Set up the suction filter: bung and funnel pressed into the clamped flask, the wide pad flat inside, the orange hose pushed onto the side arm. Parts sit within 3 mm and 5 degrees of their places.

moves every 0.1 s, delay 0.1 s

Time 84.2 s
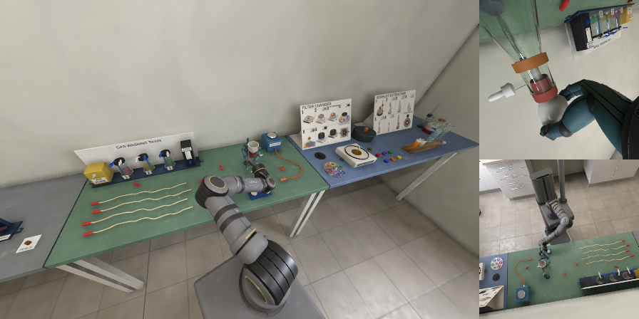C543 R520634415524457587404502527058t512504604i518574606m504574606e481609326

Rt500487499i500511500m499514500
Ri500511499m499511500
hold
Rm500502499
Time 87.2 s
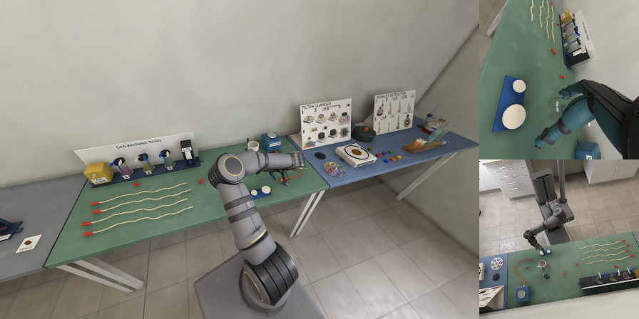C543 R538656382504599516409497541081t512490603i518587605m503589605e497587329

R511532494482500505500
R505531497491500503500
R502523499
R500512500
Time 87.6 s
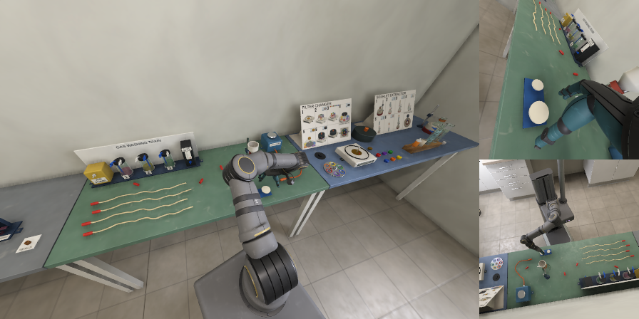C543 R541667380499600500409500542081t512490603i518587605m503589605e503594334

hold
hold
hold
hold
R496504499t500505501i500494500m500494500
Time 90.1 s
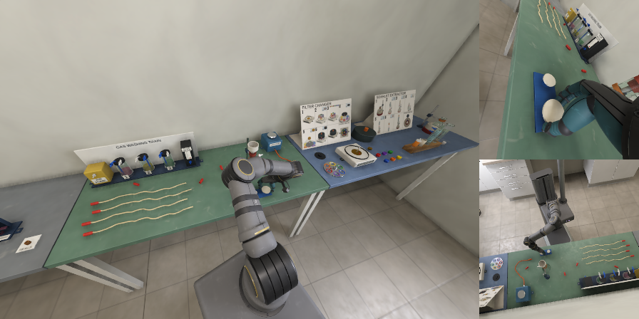C543 R538677379500600500409500542044t513510604i518567605m503566605e502598335

R500499500t501513499i500493500m500499500
R500493500m500497499
R499486500t501512499i499491499m500495499e496496497
R499473500e495490495
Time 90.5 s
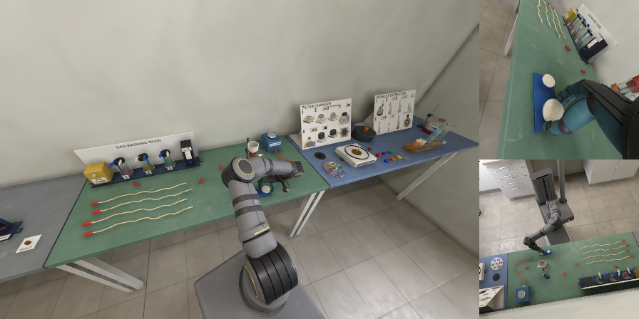C543 R538675379500600500409500542042t513512605i518566606m503566605e501597334

R499462500t500511498e495484492
R500449501i500492499e496476489
R499441502500501500500e497474487
R497437507500503500500e497474486
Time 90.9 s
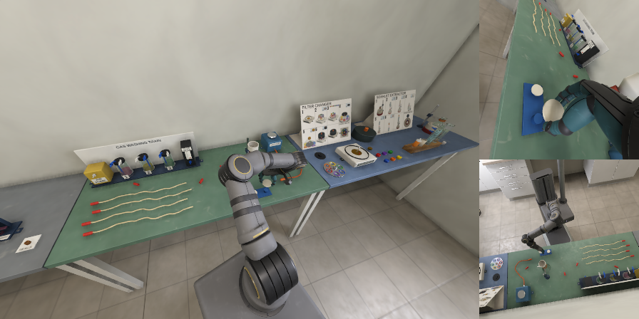C543 R538658379500600500409500542042t513512604i518566606m503566605e500589331

R494437512500504500500e498477486
R490440520500507500500e500482489
R486444527500509500500
R483449535500512501500
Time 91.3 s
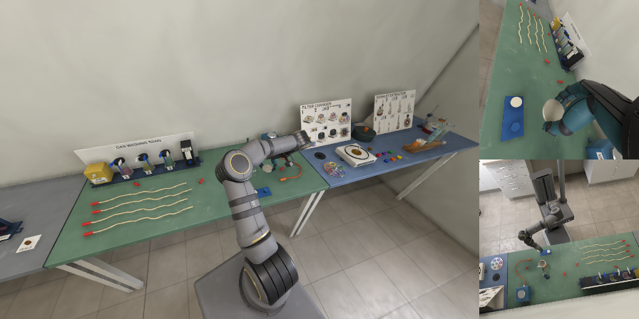C543 R535638384501600500412501548042t512512604i518566606m503566605e499583327

R480455540500513501500
R477466546500514500500
R475479550500514500500
R476494549501512500500
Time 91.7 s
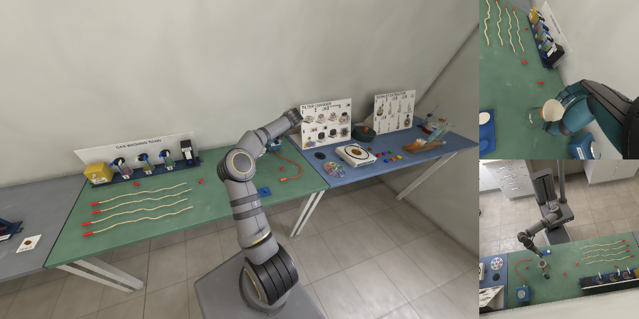C543 R526621402501600499423501563042t512512604i518566606m503566605e501581327

R479505543501509501500
R485510531
R491511520
R496507510
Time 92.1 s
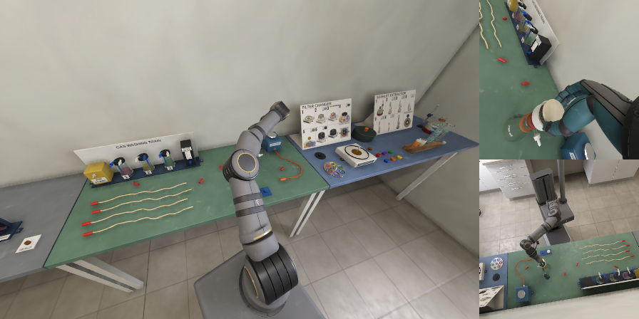C543 R520623414500600499428501569042t512512604i518566606m503566605e504586331

hold
hold
hold
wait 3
R501503500t502512499
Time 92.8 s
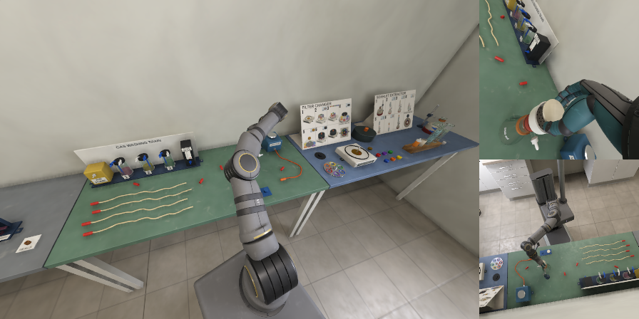C543 R520624415500600500428500569042t512512604i518566606m503566605e505587331

R502506500
R502508500500501500500
R501507500
R501505500
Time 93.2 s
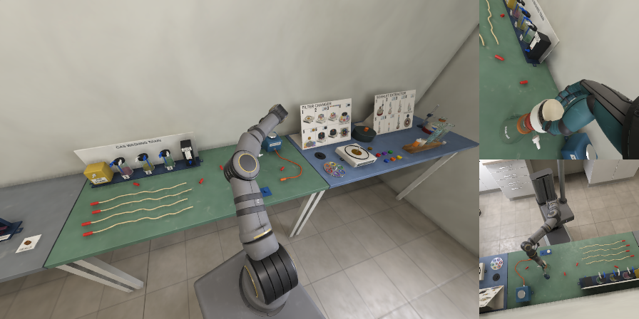C543 R520627415500600500428500570042t514512605i518566606m503566605e504588331

hold
hold
R500500500t500506500i500496500m500498500
Rt499500500i500499500m500499500
R500499500t500499500i500501500m500501500
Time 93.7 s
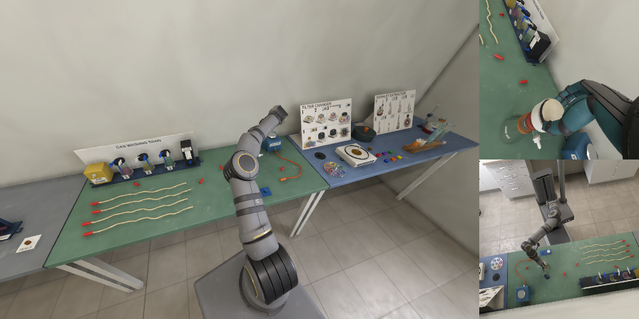C543 R520627415500600500429500570042t513511605i518566606m503566605e504588331

R500498500t500499500i500502500m500502500
R500495500t500499500i500503500m500503500
R500492500t500498500i500503500m500503500
R500488500t500497500i500504500m500504500
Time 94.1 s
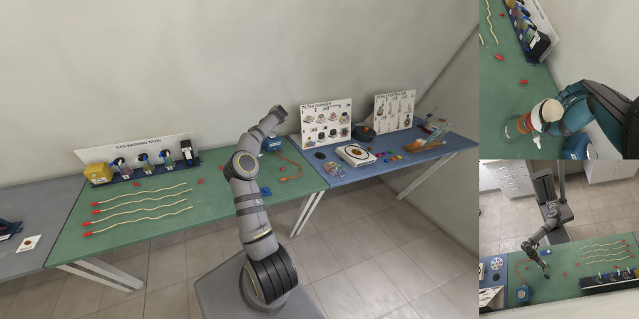C543 R520626415500600500428500570047t513509605i518569606m503568605e504587331

R500486500
R501489500
hold
hold
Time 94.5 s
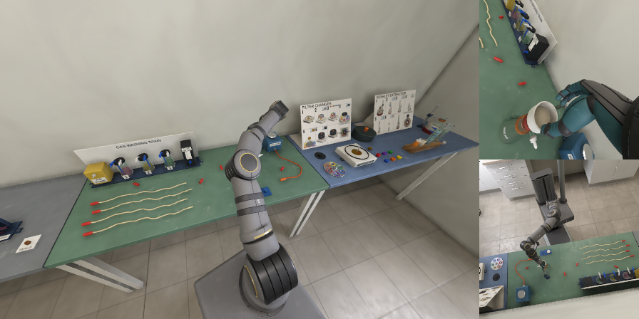C543 R521622415500600500428500570052t513507605i518572606m503571605e505586331

hold
R505497499501502500500
R513493498502505501500
R526489497503510502500
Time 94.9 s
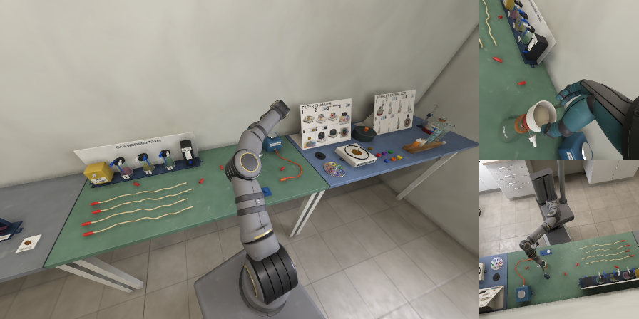C543 R522621415500600501430499572053t513507605i518572606m503571605e505585330

R537488495504514503500e503494497
R549497492504517503500e504496499
R555509489504518503500e505499501
R555525488502517502500
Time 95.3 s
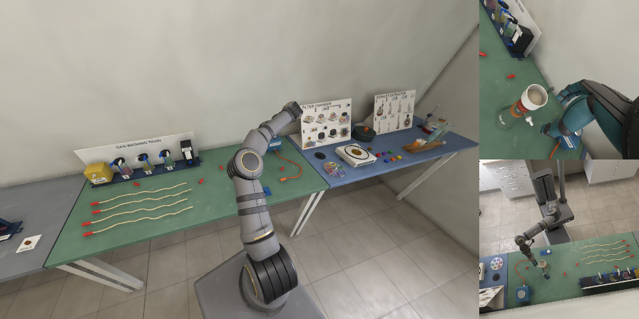C543 R539620413496600506446493584053t513507605i518572606m503571605e507584330

R551536488500514501500
R545545488498511500500
R540550489497509499500
R536554489497507498500
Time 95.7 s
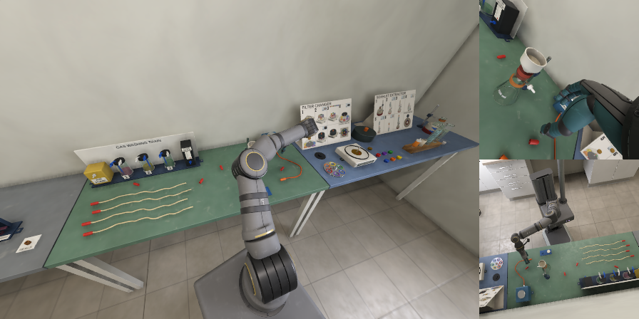C543 R556635408497600506460493591053t513507605i518572606m503571605e511588333

R532556489496505498500
R529557490496504498500e512526511
R525557491496504498500e512528511
R517553494e510526509
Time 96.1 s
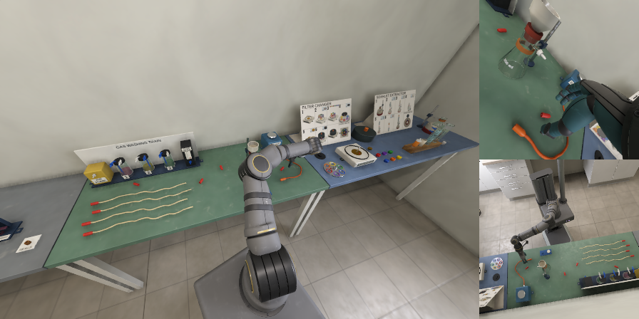C543 R567656404499600501466498594053t513507605i518572606m503571605e516597337

R510547496e507522506
R504535498500501499500
R501524499
R500512500
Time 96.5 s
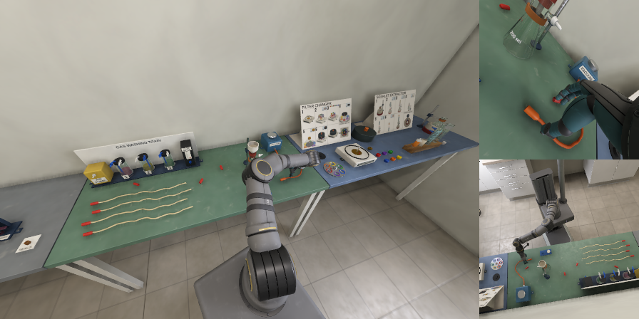C543 R570670403500600500467500594053t513507605i518572606m503571605e518603339

hold
hold
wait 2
R497504498499496500500t499505500i500496500m500495500
R494508496499493500500i500490500
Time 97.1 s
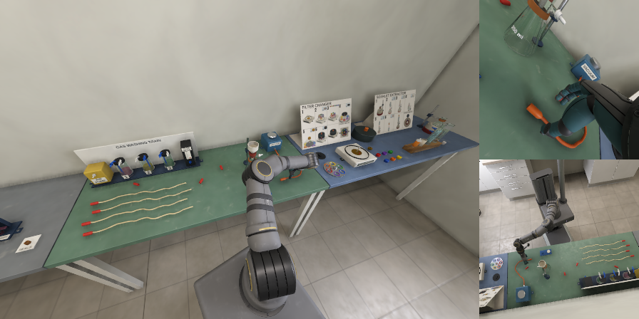C543 R570672403500600500466500594051t513507605i518571606m503571605e518604339

R494515495499492500500t500504500m500495500
R495518496500494500500t500504500i500495500m500495500
R497518498t500504500m500496500
R499514499t500504500m500497500
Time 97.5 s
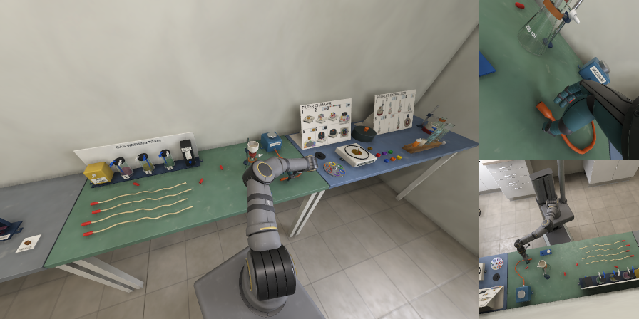C543 R568678402500600500458500591038t513513605i518563606m503564605e519606340

R500508500t500502500i499498500m500499500
R500504500t501508499i499494499m500497500
Rt500502500i500500499m500499500
Ri500502500
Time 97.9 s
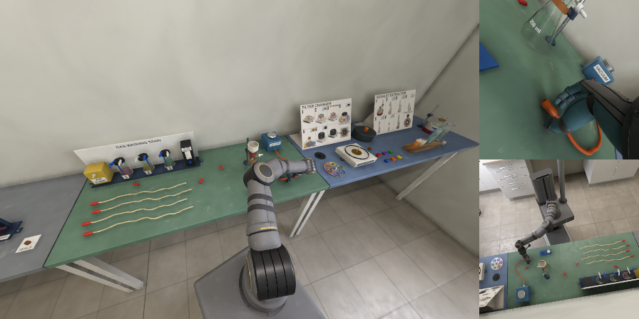C543 R568680402500600500458500591029t513518604i517559605m503561605e519608340

Rm500501500
Rt500502500i500498500m500497500
Rt500505500i500495500m500495500
hold
Rt500505500i500495500m500495500
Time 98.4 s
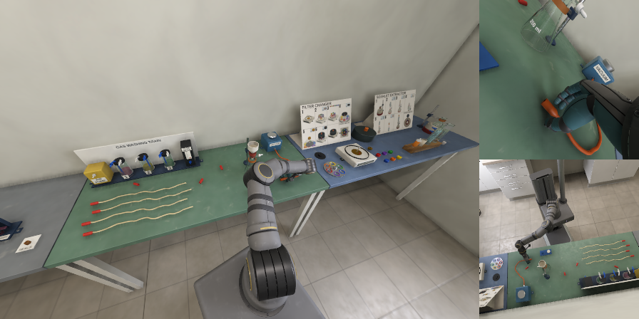C543 R568680402500600500458500591026t513520605i518559605m503558605e519607340

Rt500505500i500495500m500495500
Rt500505500i500495500m500495500
Rt500505500i500495500m500495500
Rt500505500i500495500m500495500
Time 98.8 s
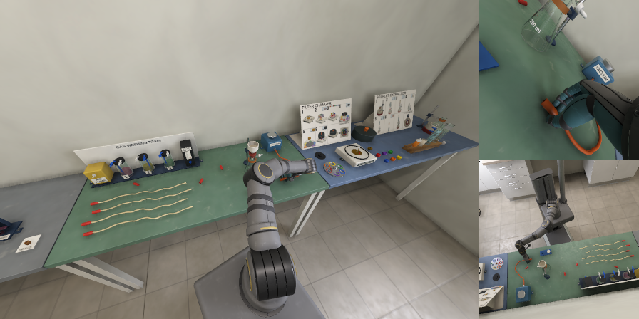C543 R568680402500600500458500591015t513525605i518553605m503552605e519607340

Rt500506500i500495500m500495500
Rt500502500i500499500m500495500
R499500501t500501499m500495500
Rm500494500
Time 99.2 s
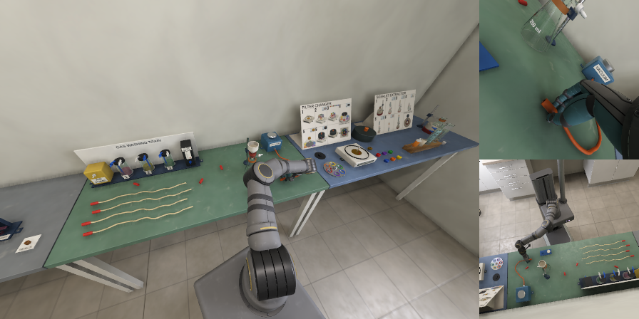C543 R568680402500600500458500591010t513527606i518551606m503547606e519607340

Rt500507498i500495499m500499499
R500500500t501514497i500492498m501498498
Rt501519494i499489496m501496497
hold
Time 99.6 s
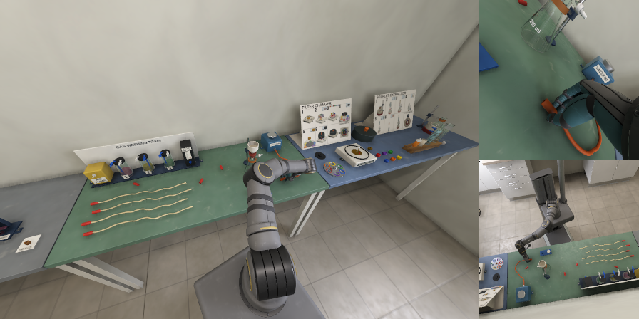C543 R568680402500600500458500591008t513527605i518550606m504546606e519607340

Rt501518494
hold
Ri500489496
hold
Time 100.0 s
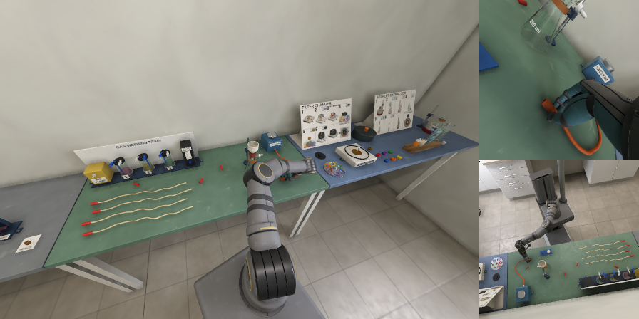C543 R568680402500600500458500591007t513528605i517550606m504546606e519607340

Rt501519493
Rm500494497
Ri499488495
hold
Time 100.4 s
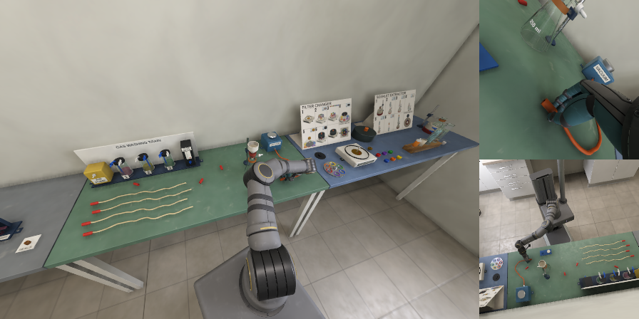C543 R568680402500600500458500591007t513528605i518549606m504546606e519607340

R500499500
hold
R500498500
R500494500
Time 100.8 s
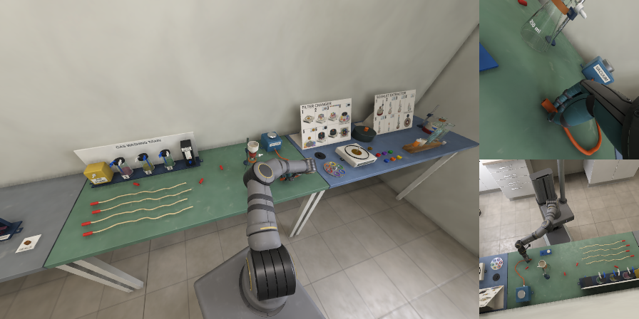C543 R568680402500600500458500591007t513528605i517549605m503546605e519607340

R499488500
R498478503
R495470507500499500500
R490465516
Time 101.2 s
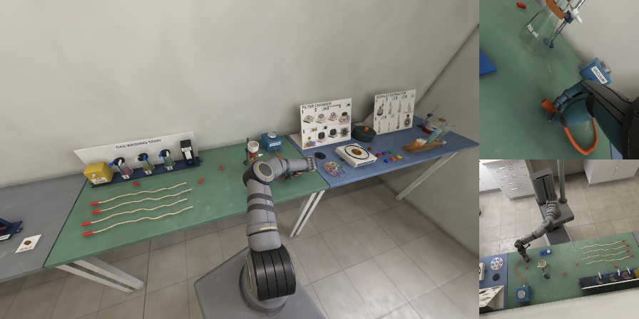C543 R568676402500600500459500591007t513528605i517549605m503546606e519605340

R484464525500498500500
R479466531500498500500e498496499
R477467534500498500500
R474470533500498500500
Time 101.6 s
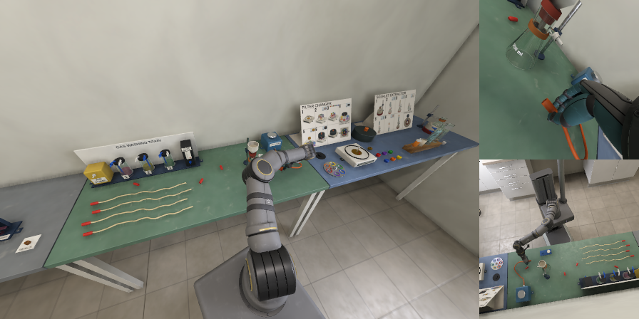C543 R562662411500600499456501590007t513528605i517549605m503546606e518602339

R472472531
R469477524
R469483517
R474489510
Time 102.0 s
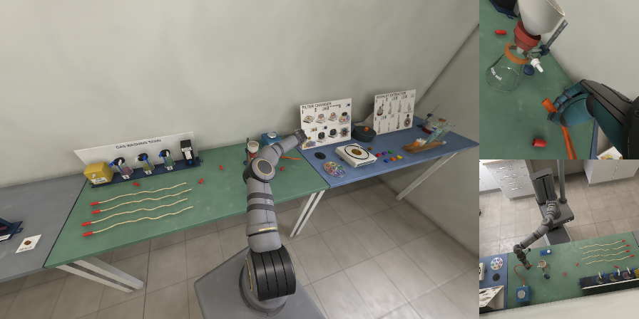C543 R551652422500600499455501589007t513528605i517550605m503546605e517601338

R482494505
R490497502
hold
R499500500500499500500
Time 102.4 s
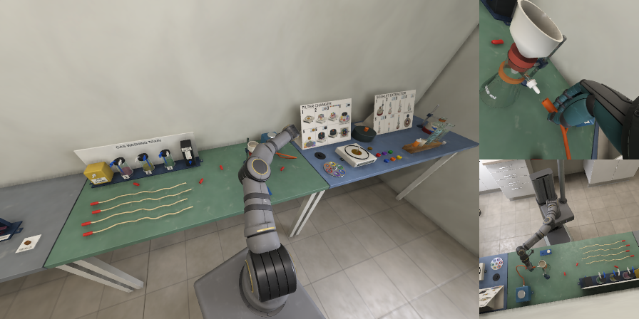C543 R545650424500600499455501589007t513528605i517550605m503546605e514600338

hold
hold
hold
R498499499501503499500
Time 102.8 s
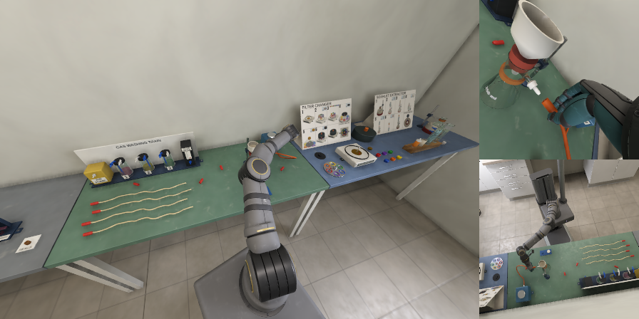C543 R545650424500600499455501589007t513528605i517550605m503546605e515600338

R497499498501505497500
R495499497501506497500
R493499496501505497500
R492499496
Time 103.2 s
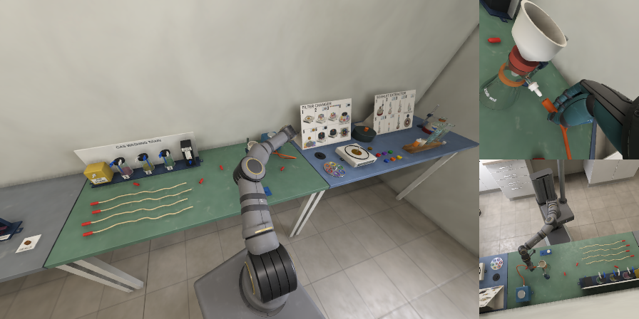C543 R544650423504600501461501592007t513528605i517550605m503546606e509598337

R491499497
R491500497
R492500498
hold
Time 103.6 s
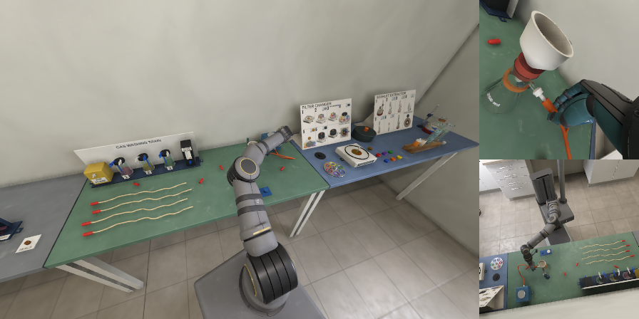C543 R541650422504600501462501592007t513528605i517550605m503546606e506597336

R497500499500500500500
hold
hold
hold
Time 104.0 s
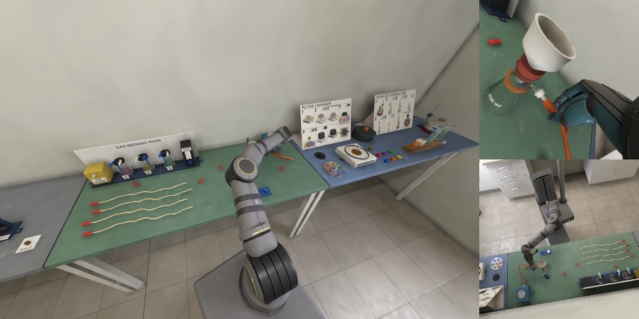C543 R540650421505600501462501593007t513528605i517550605m503546606e504597335

R496499499500500500500t503530486i499481492m501490495
R493498498500501500500t506542474i499472485m501485492
R491498497t507544470i496470482m501484490
R489498495500501501500
R490498495500502500500i497469482m501483490
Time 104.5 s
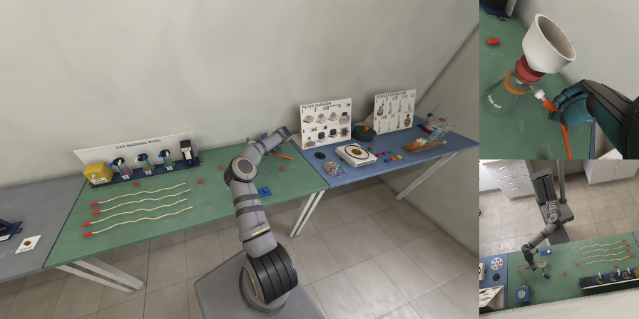C543 R539650421505600501464501593005t513530604i518550606m503547606e502596334

R489498495i497468481
R487498495499501501500e489501496
R486498495499501501500
R485499495
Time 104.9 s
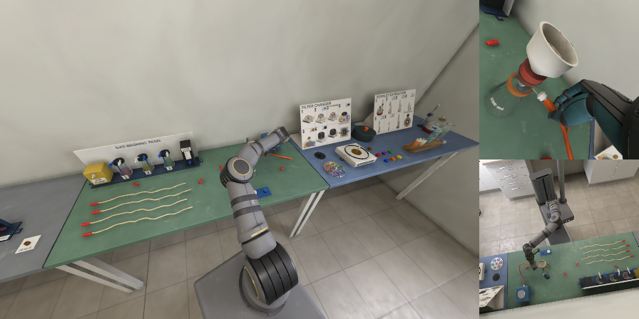C543 R538650419506600501467501594005t514531604i518551606m503547606e498597333

R485499495
hold
hold
R488499497500497502500
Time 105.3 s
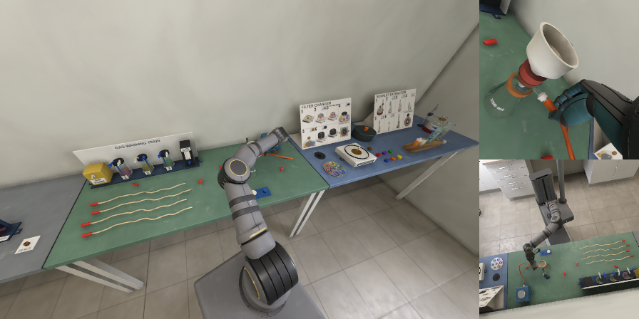C543 R537650419506600501469501595006t513531604i518552606m503547606e497596332

R490500499500495502500
R493500501499494502500
R495500502499495501500
R495500501499496501500
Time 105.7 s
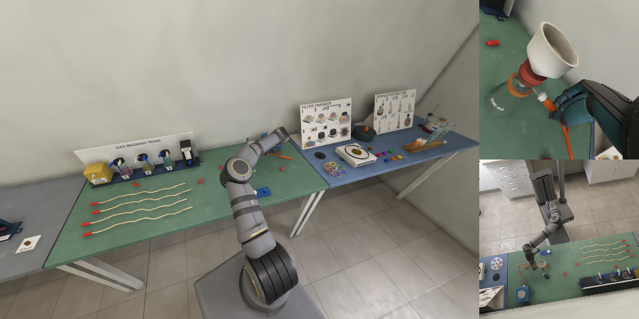C543 R538650420505600501465501594006t513531604i518551606m504547606e500597334

hold
hold
hold
R493499497500500501500
R491498496500502501500
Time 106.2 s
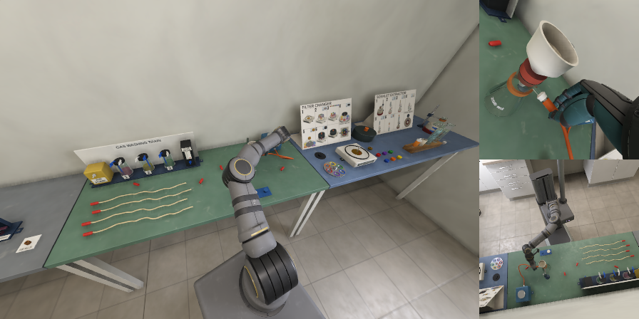C543 R538650420505600501464501593006t513531604i518551606m504547606e501597334

R489497493500502501500
R487497491500502500500
R488496492
R488495493
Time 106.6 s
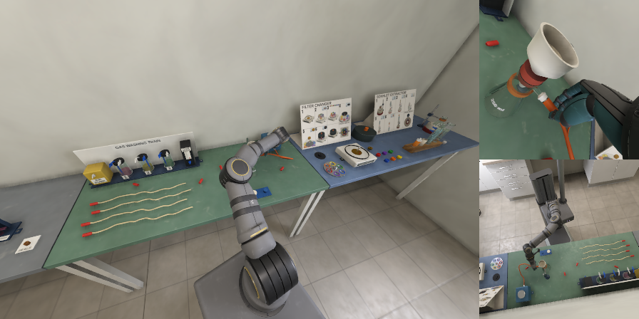C543 R537650419506600501468501595006t512532604i518552607m503548607e497596332

R488495496t507541471i498465480m501480489
R488496498
R488497499
R488499499
